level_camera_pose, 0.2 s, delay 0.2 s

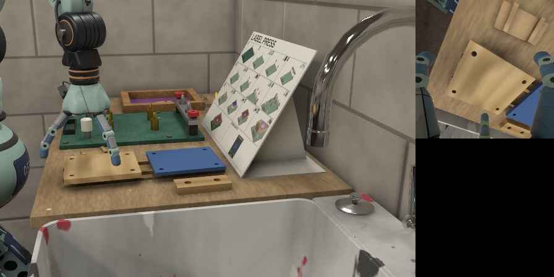R -248 341 975, 0 100 1, 96 -1 27, 142, tips 0 -93 140, 80 46 140, -80 46 140. Base. Camera 391, 0 30 95, 100 -1 0
R438585494500600501596499527142t500500500i500500500m500500500 B500500500

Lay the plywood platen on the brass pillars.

R437587488500600500596500527142i501500500m499500500
